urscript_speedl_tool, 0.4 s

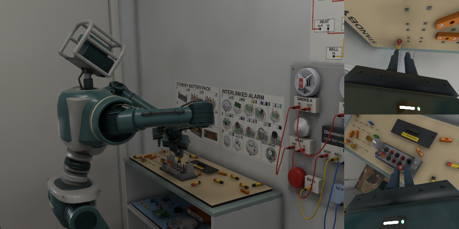R 15 516 1735, 14 80 59, 94 7 -32, 13. L -77 580 2156, -11 80 59, -98 1 -19, 18. Base. Camera 646, -1 19 98, 100 3 0

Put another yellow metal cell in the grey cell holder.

speedl(in_tool([-0.004, -0.013, 0.025, -0.06, 0.06, -0.11]), a=5) # right
rq_move(254) # right
speedl(in_tool([-0.007, -0.024, 0.030, -0.03, 0.00, -0.04]), a=5) # left
rq_move(214) # left
set_base([0.000, 0.000, 0.000])
